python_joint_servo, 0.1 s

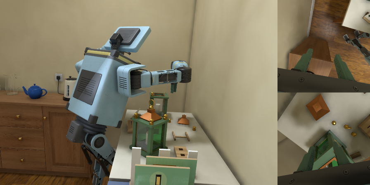R joints 118 32 -90 83 95 -94 130, 563 -181 252, 0 0 -100, -98 -20 0, 44. L joints 137 62 -90 93 -76 111 -11, 469 401 389, 0 0 -100, -70 -72 0, 55. Torso joints 447. Base. Camera -795 -1133 622, 69 69 -24, 71 -70 5
right.servo_j([2.058, 0.554, -1.566, 1.447, 1.656, -1.640, 2.266])
right.gripper.move(0.044)
left.servo_j([2.391, 1.085, -1.579, 1.622, -1.334, 1.939, -0.191])
left.gripper.move(0.055)
torso.move(0.447)
base.move(0.000, 0.000, 0.000)

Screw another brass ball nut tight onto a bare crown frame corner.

right.servo_j([2.053, 0.563, -1.566, 1.449, 1.653, -1.637, 2.224])
left.servo_j([2.390, 1.083, -1.580, 1.619, -1.335, 1.939, -0.191])
